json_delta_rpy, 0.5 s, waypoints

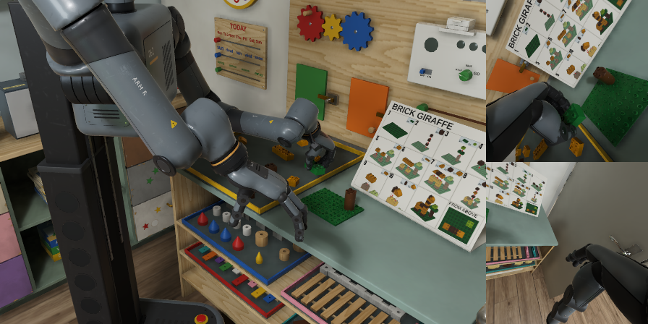R 395 -315 986, 0 0 -100, 100 0 0, 96, tips 17 -13 122, 29 106 123, 6 107 125, -18 107 121. L 507 238 815, -24 20 -95, -83 -55 9, 25, tips 16 -27 123, 25 -68 124, 6 -68 124, -14 -42 56. Base. Camera 438 -987 1464, -11 88 -47, 99 12 -1

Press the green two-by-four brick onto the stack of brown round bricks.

{"right": {"position": {"x": 0.0, "y": -0.1, "z": 0.0}, "thumb": {"thumb_x": 0.0, "thumb_y": 0.1, "thumb_z": 0.0}}, "left": {"position": {"x": 100.5, "y": -58.6, "z": 2.6}, "rotation": {"roll": 4.3, "pitch": -4.3, "yaw": 9.5}, "grip": 0.12, "thumb": {"thumb_x": 7.0, "thumb_y": -38.0, "thumb_z": -17.0}, "index": {"index_x": -2.0, "index_y": 20.6, "index_z": -7.0}, "middle": {"middle_x": 0.0, "middle_y": 19.8, "middle_z": -8.2}, "ring": {"ring_x": 0.1, "ring_y": 0.0, "ring_z": -0.1}}, "base": {"forward": 0.2, "left": 0.0, "turn_left": 0.0}}
